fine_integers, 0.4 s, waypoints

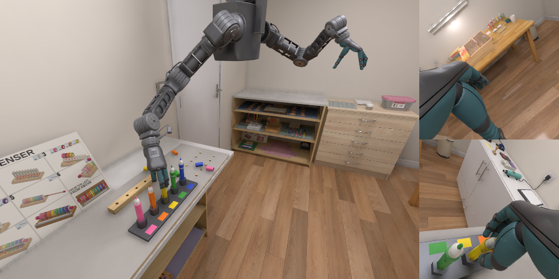R 88 -751 124, 0 1 -100, 85 -52 0, 31, tips 14 24 124, 24 70 126, 7 70 126, -10 40 66. L 543 168 477, 0 0 -100, -100 0 0, 96, tips 15 12 123, 21 -106 124, 4 -106 125, -13 -107 122. Base. Camera 570 -1109 570, -53 73 -43, 81 58 -1
8811,-75104,12395,-27373,-15313,-43,3086,1441,2379,12448,2392,6959,12582,668,6972,12556,-1035,4007,6580,54277,16816,47725,22212,-22201,2,9600,1511,1200,12309,2107,-10568,12422,401,-10622,12529,-1250,-10689,12155,0,0,0

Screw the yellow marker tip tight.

8890,-75177,12532,-20738,-23687,-77,3067,1452,2374,12449,2402,7020,12594,670,6977,12552,-1040,4087,6502,54293,16811,47734,22222,-22202,3,9600,1511,1199,12309,2107,-10566,12423,401,-10621,12529,-1250,-10690,12154,13,16,1
